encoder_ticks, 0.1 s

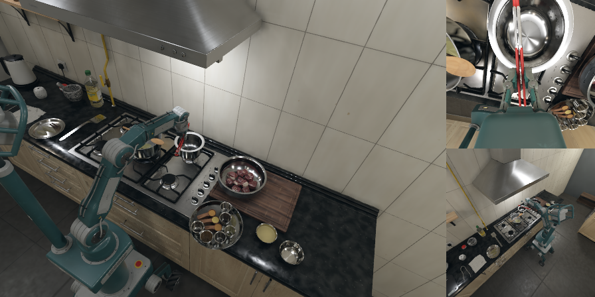R joints 7 31 67 7 69 -28, 643 -56 1094, 24 8 -97, 32 -95 0, 11. Base. Camera -222 -668 2038, 67 28 -69, 46 -88 9
2131,2399,2811,2127,2832,1732,11,0,0,2048

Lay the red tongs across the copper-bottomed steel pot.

2122,2441,2753,2099,2833,1850,6,0,0,2048
